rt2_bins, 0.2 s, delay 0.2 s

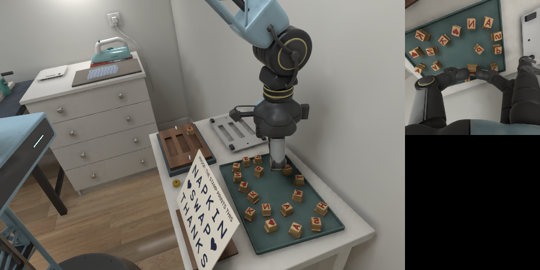R 757 64 80, 1 4 -100, 22 97 4, 10, tips 0 -19 158, 30 106 171, 0 15 160, -30 105 172. Base. Camera 583 -401 502, 1 82 -57, 99 -9 -12

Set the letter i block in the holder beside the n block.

0 100 161 128 133 127 88 255 128 128 128 128 123 131 128 129 129 128 127 128 128 128 128
